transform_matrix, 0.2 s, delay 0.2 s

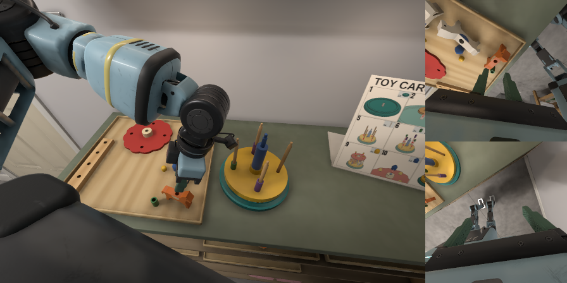R 300 -246 365, 0 0 -100, 0 -100 0, 110. L 350 191 127, -17 29 -94, -87 -50 1, 33. Base. Head 23 46. Camera 176 31 491, 64 27 -72, 39 -92 0
right matrix: 1.000 -0.001 0.001 0.300 -0.001 -1.000 0.002 -0.246 0.001 -0.002 -1.000 0.365; gripper: 0.110
left matrix: 0.464 -0.869 -0.174 0.350 -0.819 -0.496 0.289 0.191 -0.338 0.009 -0.941 0.127; gripper: 0.033
base: 0.000 0.000 0.000
head: 0.400 0.801

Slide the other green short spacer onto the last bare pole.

right matrix: 1.000 0.000 0.000 0.300 0.000 -1.000 0.000 -0.246 0.000 0.000 -1.000 0.364
left matrix: 0.653 -0.710 -0.262 0.317 -0.659 -0.704 0.266 0.256 -0.373 -0.001 -0.928 0.076
